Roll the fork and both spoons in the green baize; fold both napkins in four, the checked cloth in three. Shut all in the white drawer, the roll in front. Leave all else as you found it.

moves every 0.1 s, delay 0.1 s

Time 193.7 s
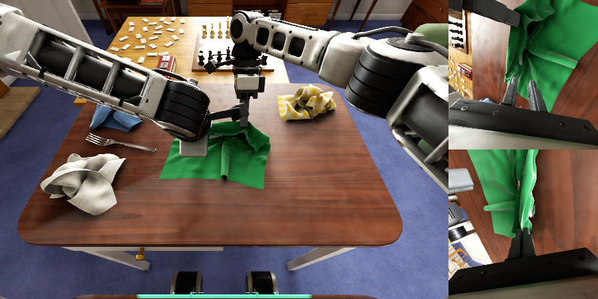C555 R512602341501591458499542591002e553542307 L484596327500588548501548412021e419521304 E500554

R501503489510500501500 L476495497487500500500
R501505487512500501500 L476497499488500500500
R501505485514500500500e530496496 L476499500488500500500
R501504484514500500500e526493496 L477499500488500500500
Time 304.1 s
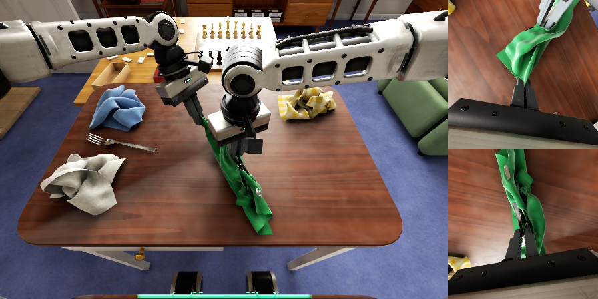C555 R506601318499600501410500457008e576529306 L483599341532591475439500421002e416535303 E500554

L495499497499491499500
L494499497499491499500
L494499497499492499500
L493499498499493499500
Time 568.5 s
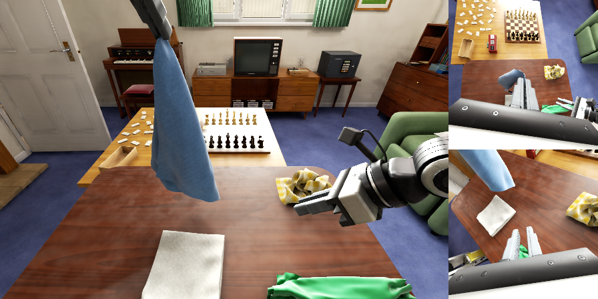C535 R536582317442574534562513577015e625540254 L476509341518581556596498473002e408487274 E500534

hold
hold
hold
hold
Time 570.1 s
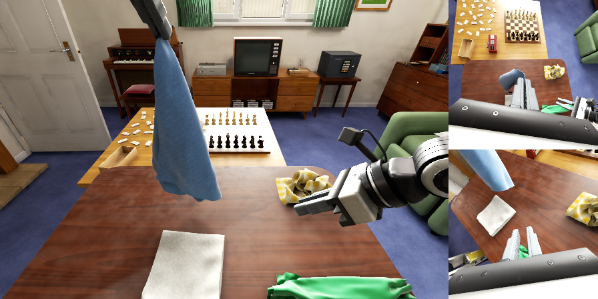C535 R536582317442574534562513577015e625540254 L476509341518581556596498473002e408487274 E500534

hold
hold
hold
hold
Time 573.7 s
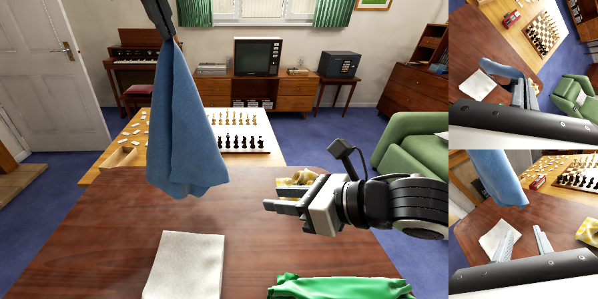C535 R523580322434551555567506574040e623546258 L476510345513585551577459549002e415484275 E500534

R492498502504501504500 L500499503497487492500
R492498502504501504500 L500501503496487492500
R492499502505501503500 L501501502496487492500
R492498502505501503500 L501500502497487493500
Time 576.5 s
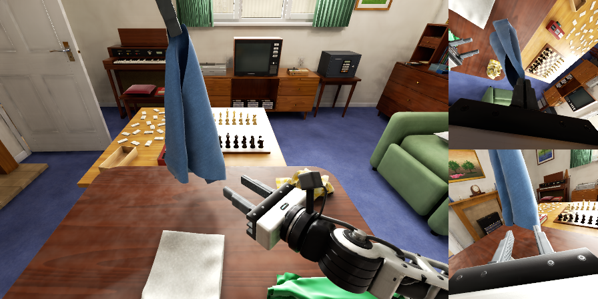C535 R504575326433509574574500567040e608577261 L478509351517589541463467587002e422482277 E500534

hold
hold
hold
hold
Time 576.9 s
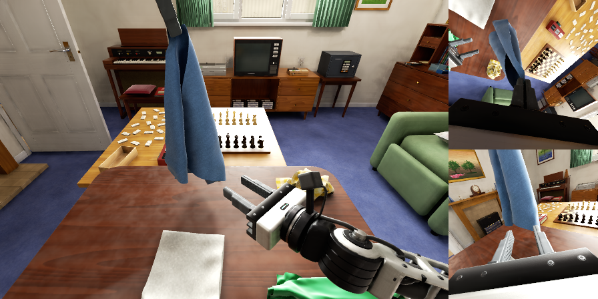C535 R504575326433509574574500567040e608577261 L478509351517589541463467587002e422482277 E500534

hold
hold
hold
hold
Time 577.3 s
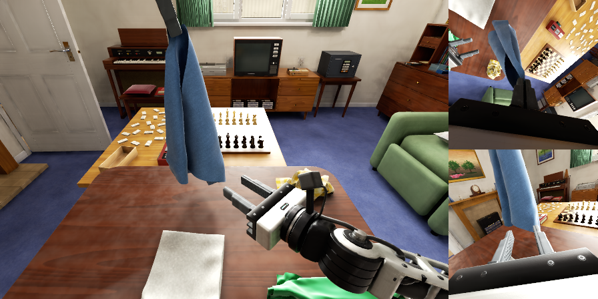C535 R504575326433509574574500567040e608577261 L478509351517589541463467587002e422482277 E500534

hold
hold
hold
hold
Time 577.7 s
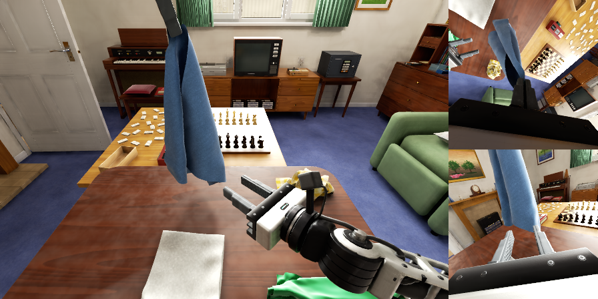C535 R504575326433509574574500567040e608577261 L478509351517589541463467587002e422482277 E500534

hold
hold
hold
hold
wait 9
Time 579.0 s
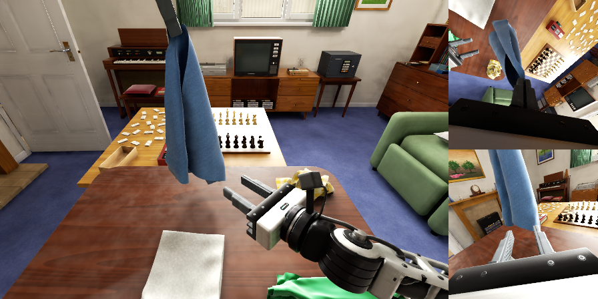C535 R504575326433509574574500567040e608577261 L478509351517589541463467587002e422482277 E500534

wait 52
R499496501501502500484
R497491502501504500500
R494484503501506500500
R492477504501508501500
R490469506501511501500e473506526
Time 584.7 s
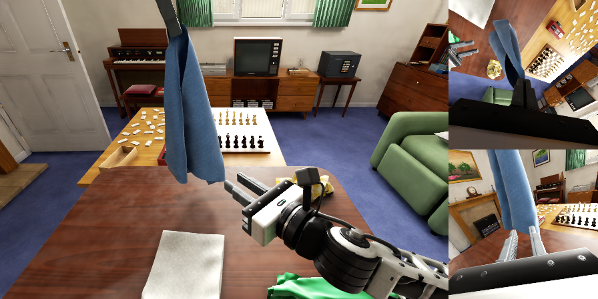C535 R503572327437508577577499563024e606578264 L478509351517589541463467587002e422482277 E500534

R488463507501514501500e463506534
R487460507501515501500 L500500500
R487459506501516501500
R487460507502516500500
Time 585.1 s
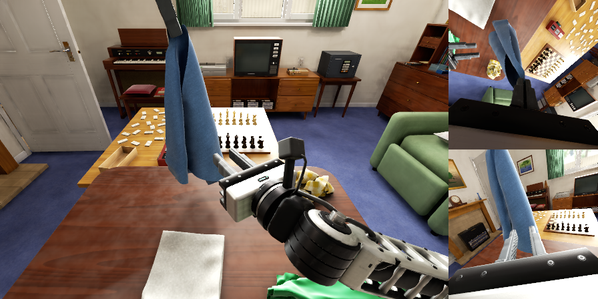C535 R498557330452506588588500548024e590581277 L478509351517589541463467587002e422482277 E500534

R488461508502515500500e445489532
R489463509501515501500e448482529
R489465509501515501500
R489467510501514500500
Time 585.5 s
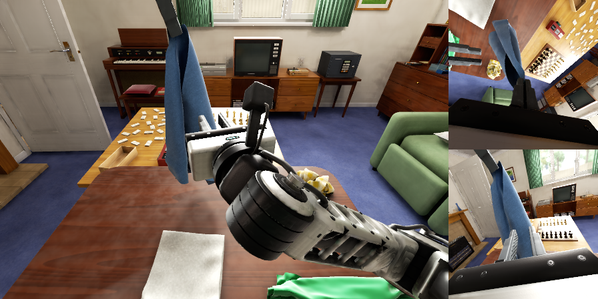C535 R493539333474504596596500527024e566577291 L478509351517589541463467587002e422482277 E500534

R490469510502513500500
R491470510502513500500
R491472509501513500500
R492476507501510500500e475475507
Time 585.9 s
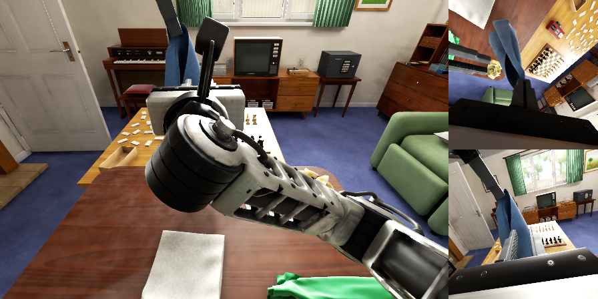C535 R488526338494501600600500506024e548567297 L478509351517589541463467587002e422482277 E500534

R494481506501508500500
R496487505501506500500
R497492503
R499496501500501500500
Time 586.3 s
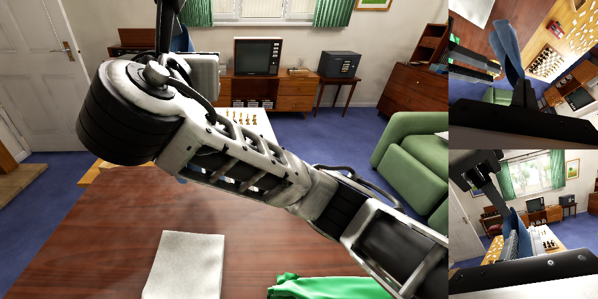C535 R485517341507500600600500493024e539558299 L478509351517589541463467587002e422482277 E500534

hold
R500500500
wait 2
R500500502
R500500505
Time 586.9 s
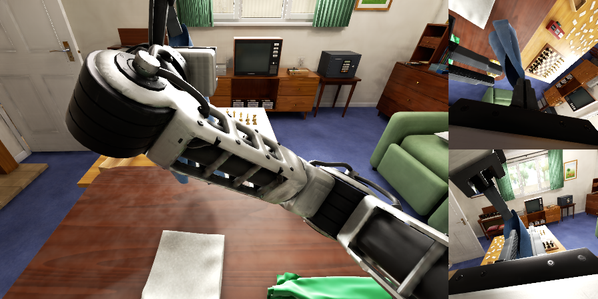C535 R485516341508500600600500492024e538558299 L478509351517589541463467587002e422482277 E500534

R501501508
R501501510
R501500512
R500500512
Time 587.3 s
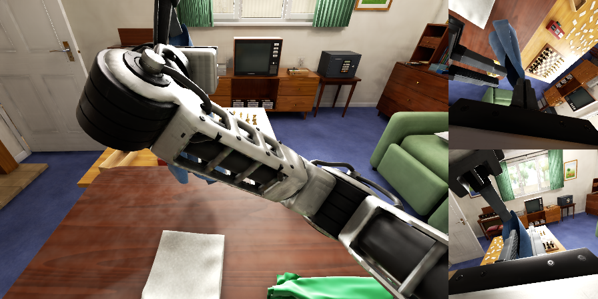C535 R485516345508500600600500492024e539558300 L478509351517589541463467587002e422482277 E500534

R500500512
R501500511
R501500509
R501500506
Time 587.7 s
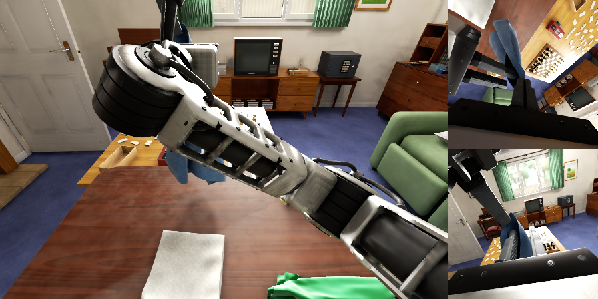C535 R485516349508500600600500492024e540558300 L478509351517589541463467587002e422482277 E500534

hold
hold
hold
R499503500500500500490
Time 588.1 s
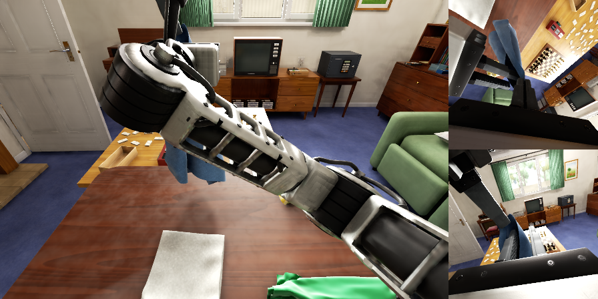C535 R486516351508500600600500492024e540558300 L478509351517589541463467587002e422482277 E500534

R499505500
R500508501
R500511501
R500514501
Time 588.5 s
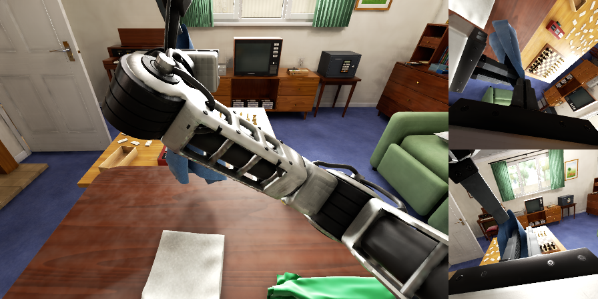C535 R485519351508500600600499492014e540559299 L478509351517589541463467587002e422482277 E500534

R500515501e506506499
R500514502
R501514502
R501515501
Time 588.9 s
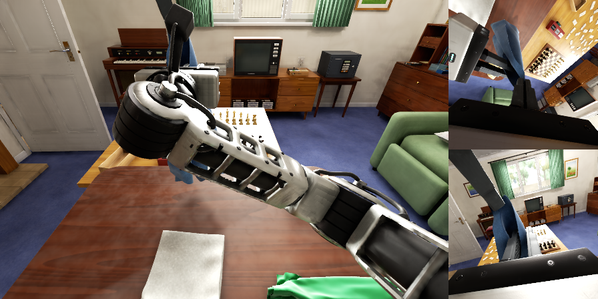C535 R485525352508500600600500492014e542562299 L478509351517589541463467587002e422482277 E500534

R501514501
R502514502
R502515502
R501514501
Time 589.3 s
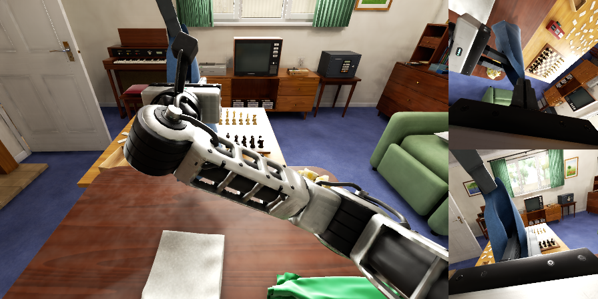C535 R486532352508500600600500492014e545567297 L478509351517589541463467587002e422482277 E500534

R501512501
R501509501
R501506500
R500503500
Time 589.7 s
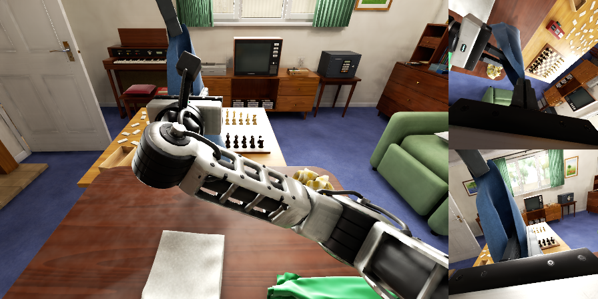C535 R487536353508500600600500492014e546569296 L478509351517589541463467587002e422482277 E500534

hold
hold
hold
hold
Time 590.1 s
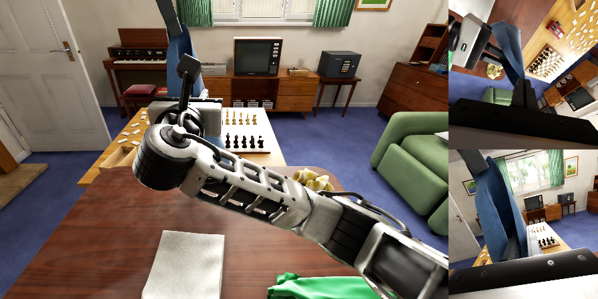C535 R487537353508500600600500492014e546569296 L478509351517589541463467587002e422482277 E500534

hold
hold
hold
hold
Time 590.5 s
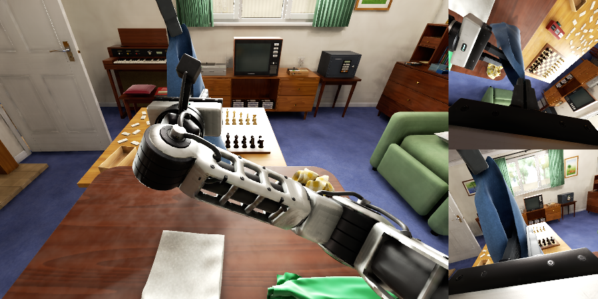C535 R487537353508500600600500492014e546569296 L478509351517589541463467587002e422482277 E500534

hold
hold
hold
hold
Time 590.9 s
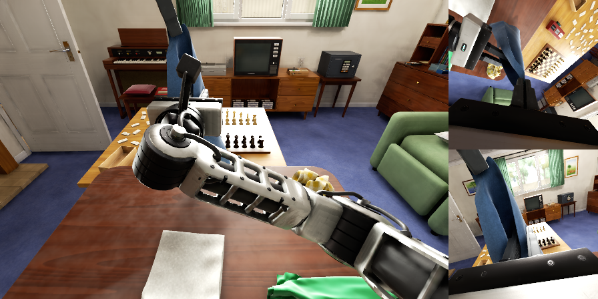C535 R486537353508500600600500492014e546569296 L478509351517589541463467587002e422482277 E500534

hold
hold
hold
hold
hold
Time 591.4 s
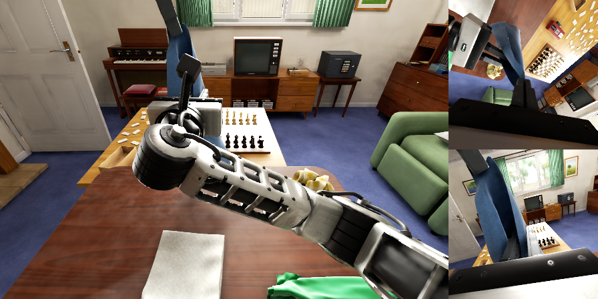C535 R486537353508500600600500492014e546569296 L478509351517589541463467587002e422482277 E500534

hold
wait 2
R500503500
R501506500
R501510500
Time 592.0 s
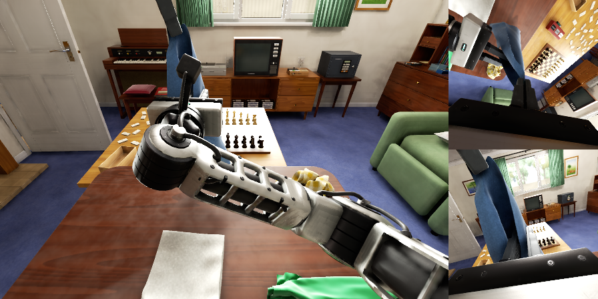C535 R486537353508500600600500492014e546570296 L478509351517589541463467587002e422482277 E500534

R501513500e505504498
R501516501
R501517501
R501517500
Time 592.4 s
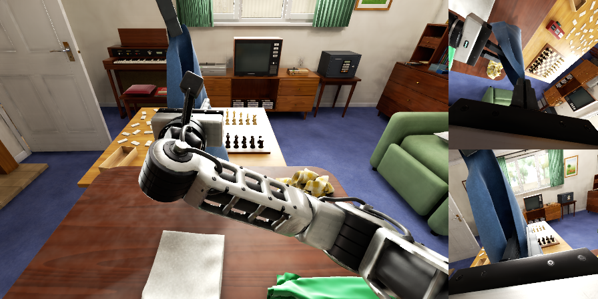C535 R487543353508500600600500492014e548572295 L478509351517589541463467587002e422482277 E500534

R502517500
R501517500
R501517500
R501517500
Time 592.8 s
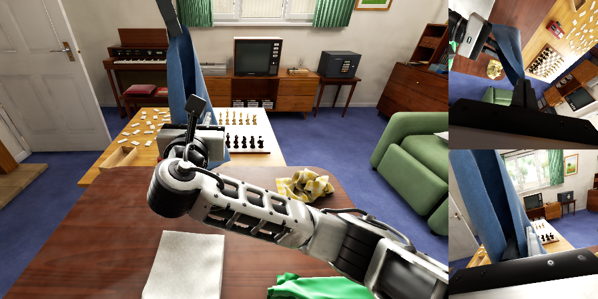C535 R487551353508500600600500492014e550577292 L478509351517589541463467587002e422482277 E500534

R502517500e505505497
R502517500e505504497
R502516500e504506496
R501517500e504507496
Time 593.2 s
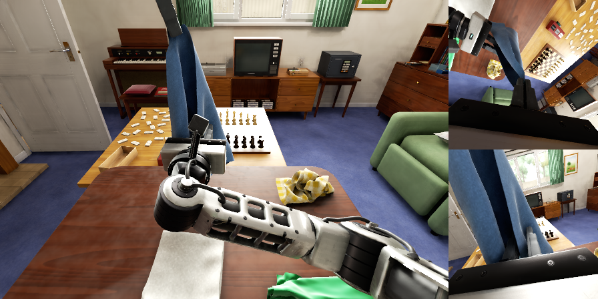C535 R488558353508500600600500492014e553579290 L478509351517589541463467587002e422482277 E500534

R501517500e504506496
R502516500
R502515499
R501512500
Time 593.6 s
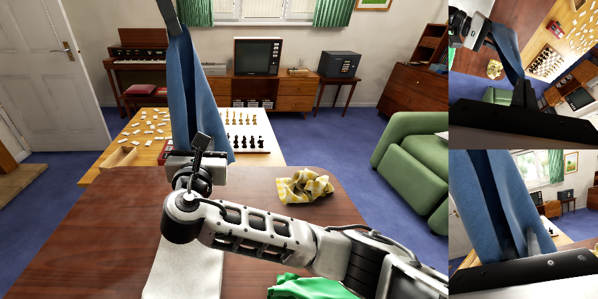C535 R489564353508500600600500492014e554581289 L478509351518589541463467587002e422482277 E500534

R500507500
hold
hold
R500500500
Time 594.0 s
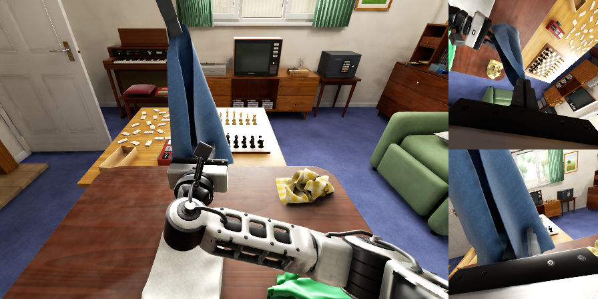C535 R489568353508500600600500492014e555583288 L478509351517589541463467587002e422482277 E500534

hold
hold
hold
hold
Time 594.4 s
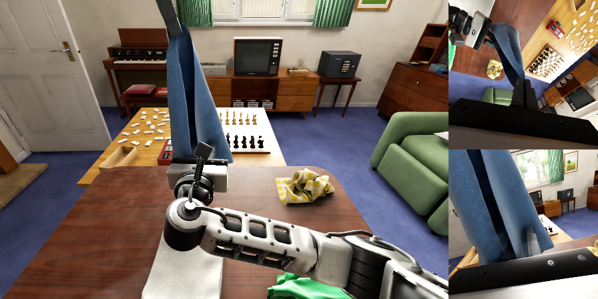C535 R489568353508500600600500492014e555583288 L478509351517589541463467587002e422482277 E500534

hold
hold
hold
hold
